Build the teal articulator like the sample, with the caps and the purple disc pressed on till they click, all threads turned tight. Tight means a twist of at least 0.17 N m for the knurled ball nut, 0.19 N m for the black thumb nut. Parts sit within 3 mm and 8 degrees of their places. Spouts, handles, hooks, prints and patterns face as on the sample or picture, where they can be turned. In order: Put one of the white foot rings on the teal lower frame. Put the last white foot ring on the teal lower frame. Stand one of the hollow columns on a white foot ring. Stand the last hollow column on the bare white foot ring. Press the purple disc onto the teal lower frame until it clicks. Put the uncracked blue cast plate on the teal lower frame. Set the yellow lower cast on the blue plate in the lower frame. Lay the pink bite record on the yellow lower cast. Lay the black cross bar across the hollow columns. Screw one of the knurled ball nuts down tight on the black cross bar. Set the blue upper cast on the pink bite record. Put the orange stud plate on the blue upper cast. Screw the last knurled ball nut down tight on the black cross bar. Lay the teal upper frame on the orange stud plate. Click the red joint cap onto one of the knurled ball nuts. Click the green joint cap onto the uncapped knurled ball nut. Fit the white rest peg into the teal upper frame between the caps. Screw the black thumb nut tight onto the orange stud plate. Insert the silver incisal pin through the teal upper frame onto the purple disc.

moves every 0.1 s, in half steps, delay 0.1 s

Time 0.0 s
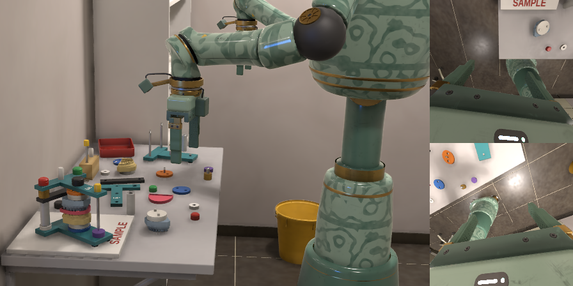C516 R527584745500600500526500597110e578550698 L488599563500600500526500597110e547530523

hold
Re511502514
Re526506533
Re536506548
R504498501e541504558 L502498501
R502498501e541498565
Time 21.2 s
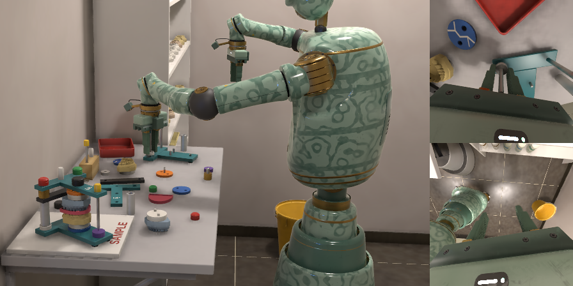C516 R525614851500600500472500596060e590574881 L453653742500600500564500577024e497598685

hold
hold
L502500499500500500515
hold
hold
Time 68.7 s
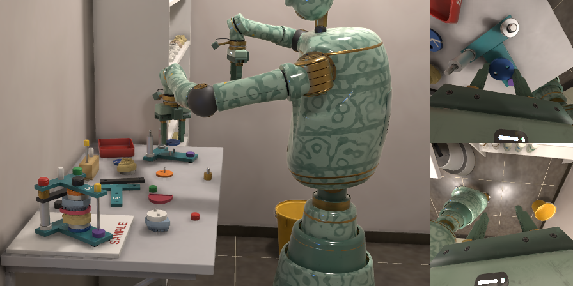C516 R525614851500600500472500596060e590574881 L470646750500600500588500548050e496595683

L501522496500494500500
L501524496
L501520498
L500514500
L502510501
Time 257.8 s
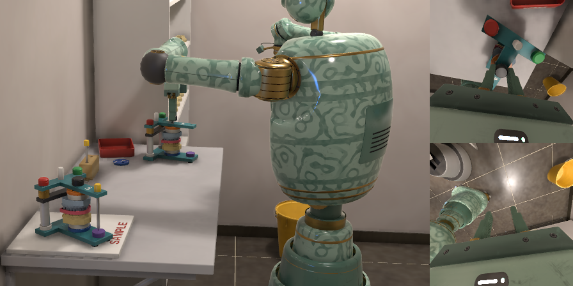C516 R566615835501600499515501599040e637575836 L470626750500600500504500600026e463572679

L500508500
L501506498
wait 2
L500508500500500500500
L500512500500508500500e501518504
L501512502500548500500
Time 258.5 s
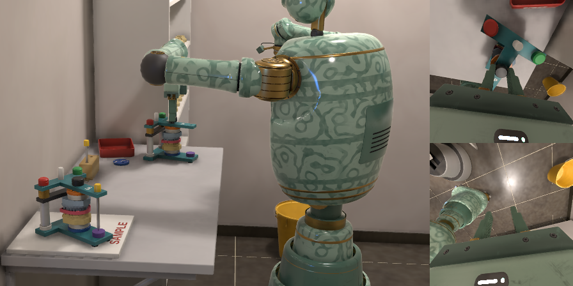C516 R566615835501600499515501599040e637575836 L470627751500600500504500600026e463573678

L501512502500590500500
L500512500500608500500
L500512500501612498500
L500512500501614498500e503544503
L502512501500614500500e505544506
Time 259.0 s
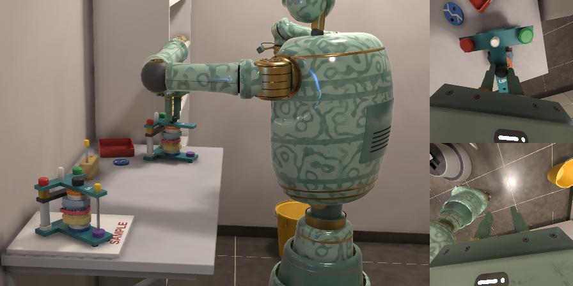C516 R566615835501600499515501599040e637574836 L470627751500600500572500570026e464579679

L502512501500614500500e505542506
L502512501501616498500e507542506
L502512501501616498500e507540504
L502512501501614498500e509540505
L502512499500614500500e510542507
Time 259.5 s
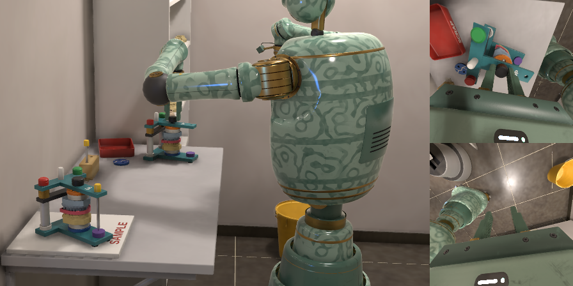C516 R566615835500600499515501599040e637574836 L470627751500600500595500470026e465588681

L502512499500614500500e510542507
L502512499501614498500e507530504
L502512499501614498500e504514501
L502512499501614498500e502508499
L502512499500614500500e501508498
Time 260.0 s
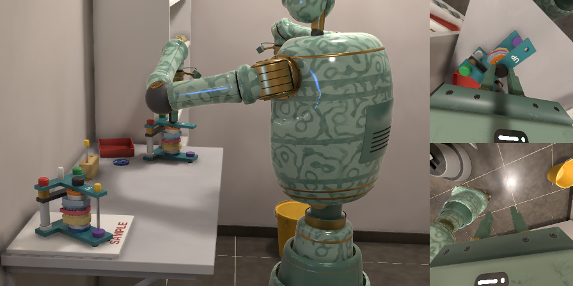C516 R566615835501600499515501599040e637574836 L470627751499600500521500402026e466594682

L501512498498614499500e502512501
L501512498499616498500e504512501
L501512498501616498500e502510499
L501512498500614500500e501508496
L501512498498614499500e501506498
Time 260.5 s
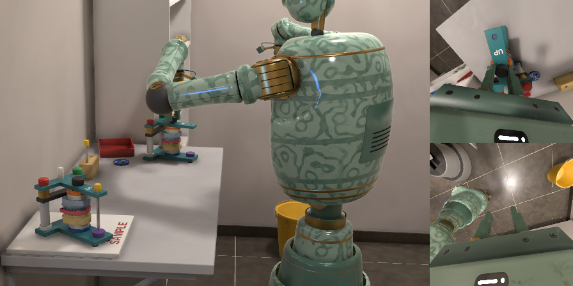C516 R566615835500600499515501599040e637574836 L470627751499600500424500435026e466594682

L501512498498608499500e502508499
L501512498501574498500e502508499
L501512498501538498500e501504498
L501506498498512499500
L501500498498498499510
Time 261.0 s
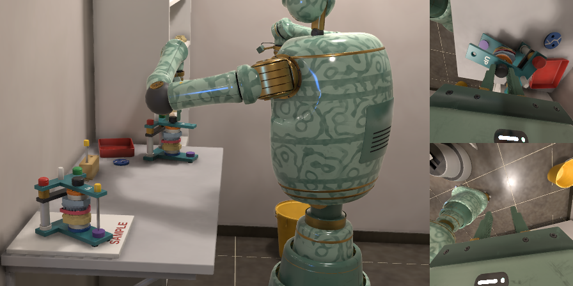C516 R566615835500600499515501599040e637574836 L470627751500600501400500506026e466594681

L501498498
hold
hold
L500500500500492500500
L500500500500452500500
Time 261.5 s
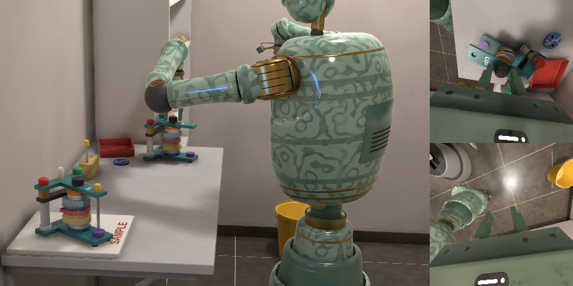C516 R566615835501600499515501599040e637574836 L470627750500600500400500505036e466593681

L502500501500408500500
L502498499500388500500
L501498498500386500500
L500498500500386500500e495472496
L502500501500386500500
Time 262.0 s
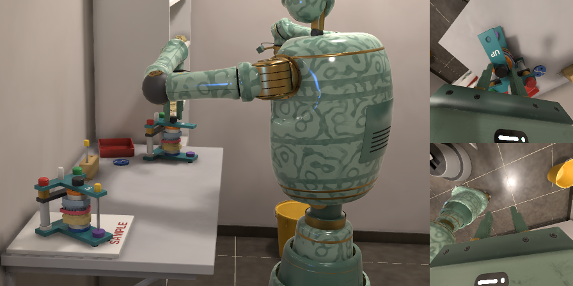C516 R566615835501600499515501599040e637574836 L470627751500600500426500433036e464585680

L502500501500386500500
L501498498498386499500
L501498498498384499500
L500500500499384502500
L500500500499386502500
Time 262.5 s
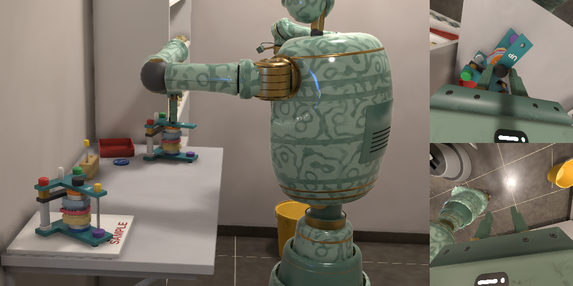C516 R566615835501600499515501599040e637574836 L471627751500600500526500403036e463577679

L502498501500386500500
L500498500500386500500
L500500500500386500500
L500500500500386500500
L500498500500384500500
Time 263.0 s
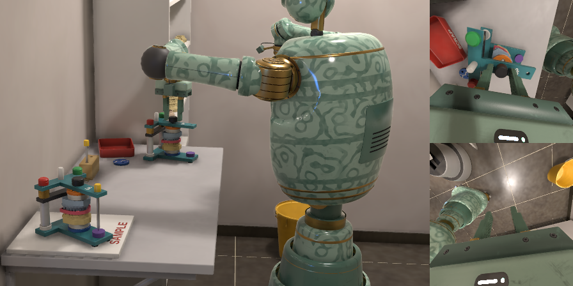C516 R566615835501600499515501599040e637574836 L470627751500600500597500477036e464568679

L499498498500384500500
L499498498500386500500
L501498498500386500500
L501500498500386500500
L501500498500386500500
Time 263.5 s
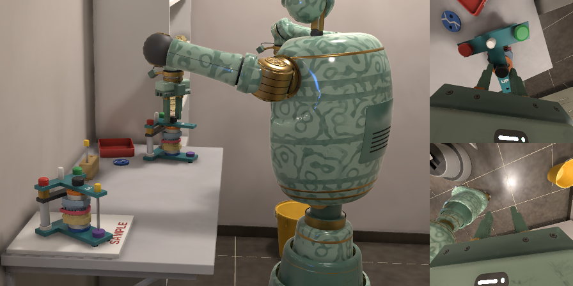C516 R566615835501600499515501599040e637574836 L470627751500600500565500576036e465559680

L501498498500392500500
L501498498500426500500
L500498500500464500464
L500500500500486500500
hold
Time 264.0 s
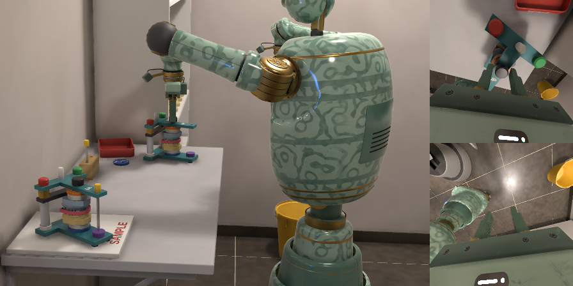C516 R566615835501600499515501599040e637574836 L470627751500600500493500600033e467552681

hold
hold
L502506499
L502512499
L501514498
hold
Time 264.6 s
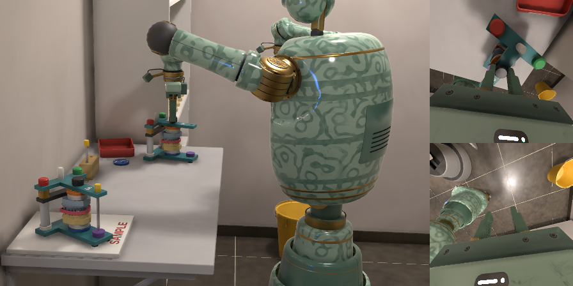C516 R566615835501600499515501599040e637574836 L470627751500600501491499600026e467552681

hold
L500514500498550499500
L502514501498598499500
L502514501499614498500
L502514501501616498500
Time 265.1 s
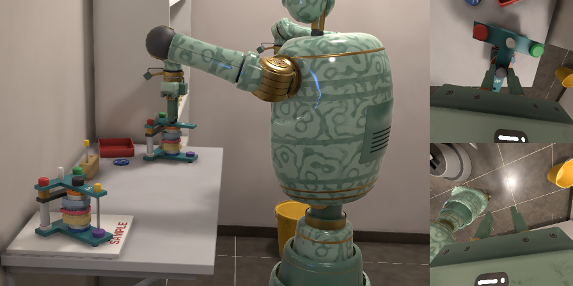C516 R566615835501600499515501599040e637574836 L470627751500600500536500593026e467555681

L500514500501618498500
L501514498501618498500
L502514499500618500500
L502514499500618500500
L500514500498618499500
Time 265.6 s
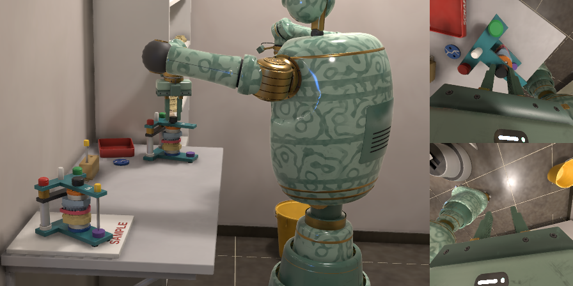C516 R566615835500600499515501599040e637574836 L470627751499600500599501511026e464565679

L500514500499618498500
L501514498501618498500
L501514498500618500500
L501514498500618500500
L501514498500616500500
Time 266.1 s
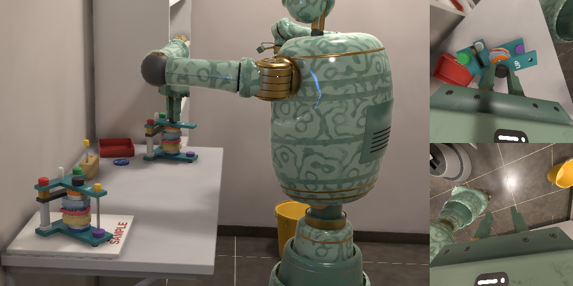C516 R566615835500600499515501599040e637574836 L471627751499600500554500416026e464573679

L501514498501616498500
L498514499501618498500
L500514500500618500500
L500514500500618500500
L500514500501618498500
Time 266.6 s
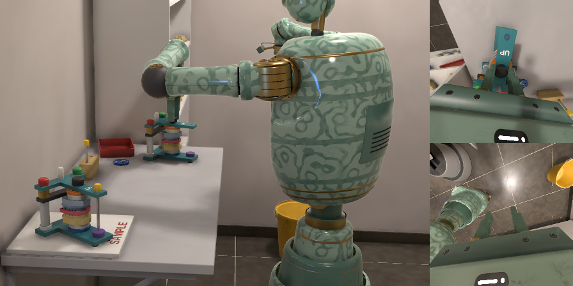C516 R566615835500600499515501599040e637574836 L471627751499600500451500413026e464582679

L498514499501618498500
L500514500501618498500e509548505
L500514500500610500500e511548505
L500514500500576500500
L500512500501538498500
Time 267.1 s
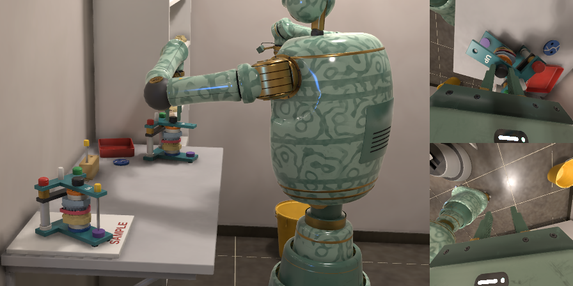C516 R566615835500600499515501599040e637574836 L470627751500600500400500498026e465591681

L500504500501512498500
L500498500500492500500
L502496501500454500500
L502496499500424500510
L501496498500444500500
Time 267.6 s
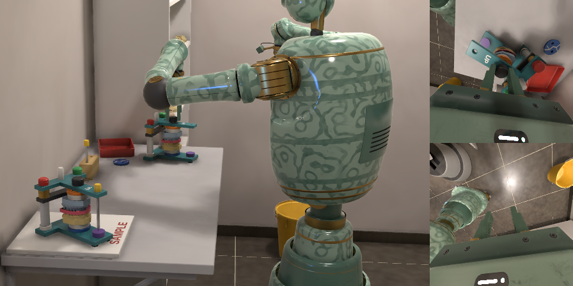C516 R566615835501600499515501599040e637574836 L470627751500600500401500484026e465590681

hold
L500500500500498500500
L500500500500492500500
L502502499500452500500
L502504499500408500500
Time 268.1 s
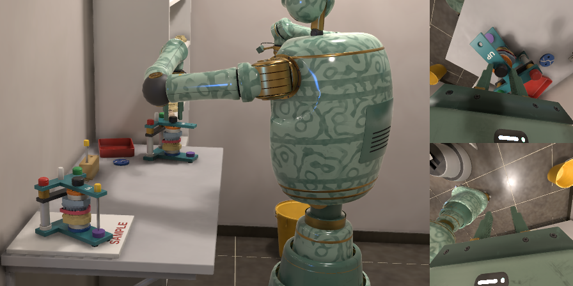C516 R566615835501600499515501599040e637574836 L470627751500600500408500461036e465588680

L500502500500388500500
L500500500500384500500
L500500500500384500500e498472499
L500498500500384500500
L500498500500384500500
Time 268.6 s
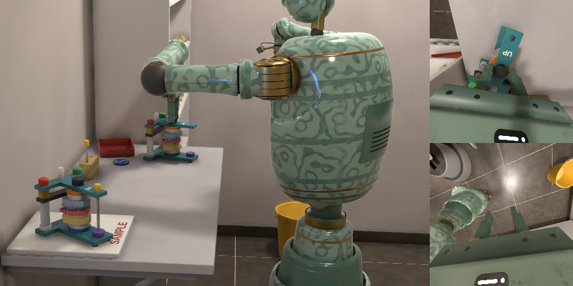C516 R566615835501600499515501599040e637574836 L470627751500600501489501401036e464580679

L500500500498384499500
L500500500498384499500
L500498500499384502500
L501498498499384502500
L501498498500384500500
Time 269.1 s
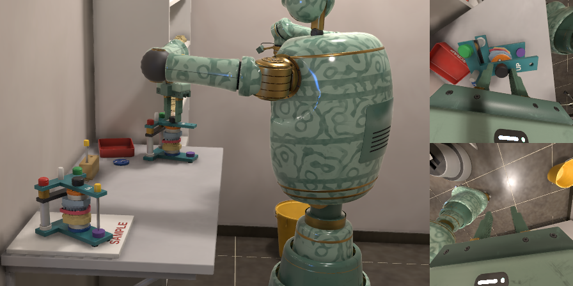C516 R566615835501600499515501599040e637574836 L470627751499600500583501445036e464571679

L500498500500384500500
L500500500500384500500
L501500498500384500500
L501498498500384500500
L501498498500384500500
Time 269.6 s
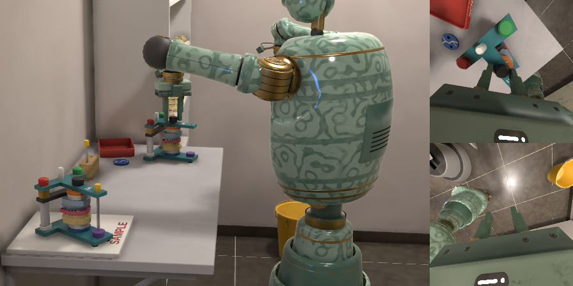C516 R566615835501600499515501599040e637574836 L470627751500600499587500549036e465562680

L501498498500384500500
L501500498500384500500
L501500498500390500500
L501498498500426500500
L500498500500464500464
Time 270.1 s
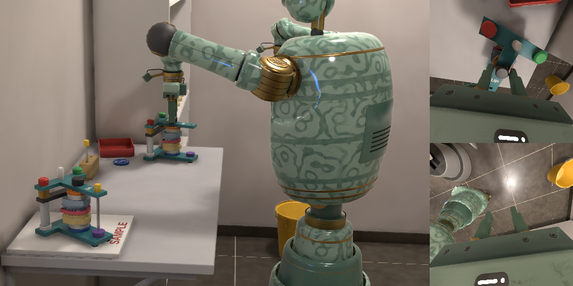C516 R566615835501600499515501599040e637574836 L470627751500600500501500600036e467553681

L500498500500486500500
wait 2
L501500498
L501506498
L501512498
hold
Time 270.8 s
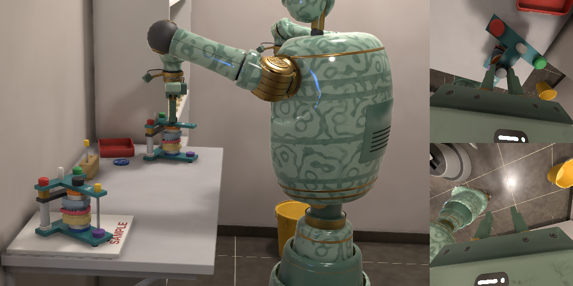C516 R566615835501600499515501599040e637574836 L470627751500600500491500600026e468551682

hold
L500514500
hold
L501512498500508500500
L501512498500550500500
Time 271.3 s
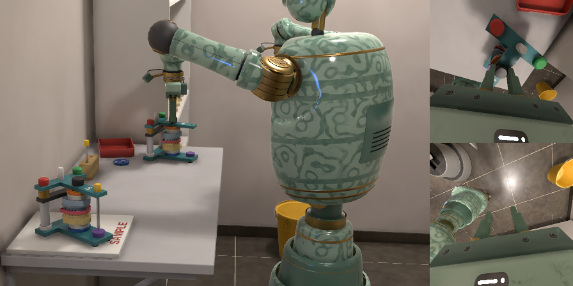C516 R566615835500600499515501599040e637574836 L470627751500600500492500600026e468552682

L500512500500594500500
L500512500501612498500
L502512501501616498500
L502512501501618498500
L502512499501618498500
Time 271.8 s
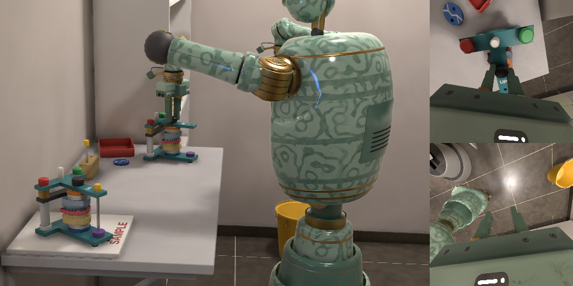C516 R566615835501600499515501599040e637574836 L470627751500600499572501569026e466558681

L502512499501618498500
L502512499501618498500
L502512499501618498500
L502512499501618498500
L502512499501618498500
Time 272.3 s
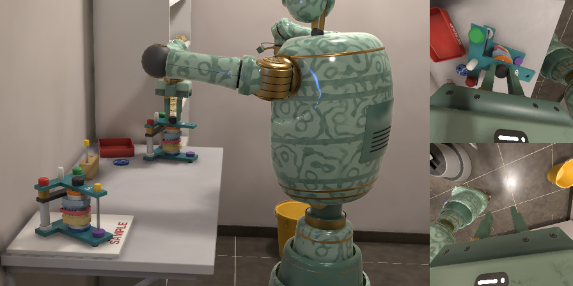C516 R566615835500600499515501599040e637574836 L470627751499600500594501467026e464568679

L502512499499618498500
L502512499499618498500
L502512499501618498500
L501512496501618498500
L501512498499616498500
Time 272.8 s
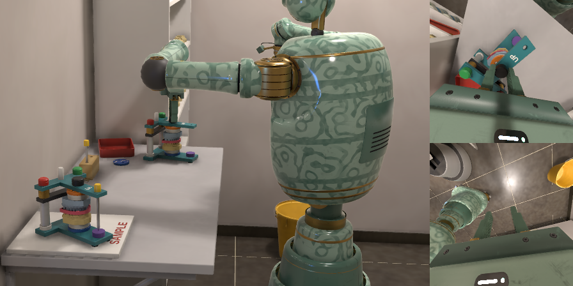C516 R566615835500600499515501599040e637574836 L470627751500600501514501401026e464576679

L501512498498616499500
L501512498500618500500
L501512498500618500500
L501512498498618499500
L501512498498618499500
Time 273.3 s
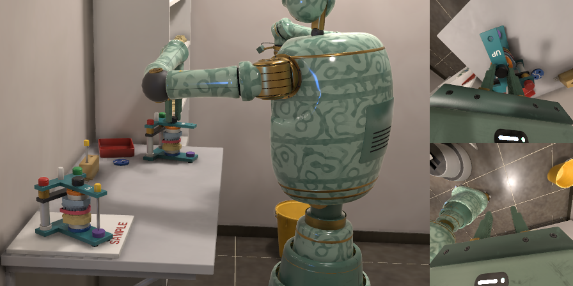C516 R566615835500600499515501599040e637574836 L471627751500600501419500442026e464585679

L501512498500612500500
L501512498500578500500
L500510500498538499500
L500506500498512499500
L500500500500498500510
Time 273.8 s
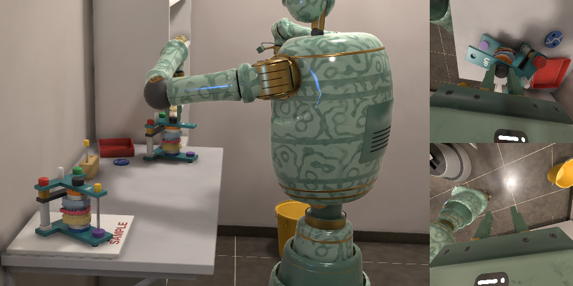C516 R566615835501600499515501599040e637574836 L470627751500600500400500507026e465590681

L501498498
hold
hold
L500498500500492500500
L500500500500452500500
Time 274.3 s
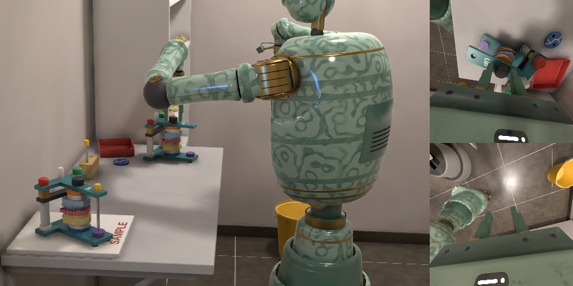C516 R566615835501600499515501599040e637574836 L470627751500600500400500505036e465590680

L500500500500408500500
L502498499500388500500e495472496
L502498499498386499500
L502500501498386499500
L500500500499386502500
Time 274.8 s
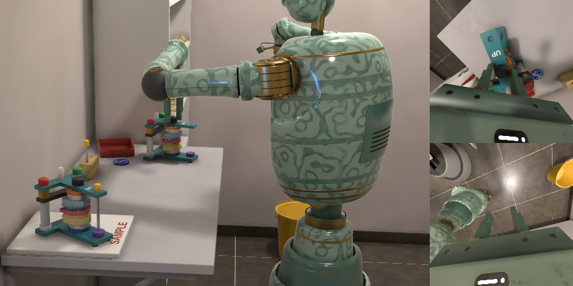C516 R566615835501600499515501599040e637574836 L471627751501600500433500425036e464584680

L500498500499386502500
L500498500500384500500
L500500500500384500500
L500500500500386500500
L500498500500386500500
